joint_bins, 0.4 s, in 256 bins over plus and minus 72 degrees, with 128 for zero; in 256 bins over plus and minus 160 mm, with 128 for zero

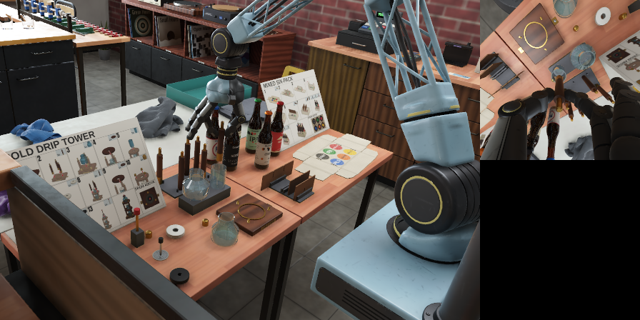R joints 18 32 16 99 -11 50 -52, 737 -73 245, 1 0 -100, 58 81 1, 15, tips 0 -21 175, 30 99 175, 0 17 178, -30 99 175. Torso joints 505. Base. Camera -95 791 772, 58 -67 -46, -72 -69 10

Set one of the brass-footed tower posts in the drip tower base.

136 122 133 149 124 115 106 0 128 128 128 128 128 128 128 128 128 128 128 128 128 128 128 128
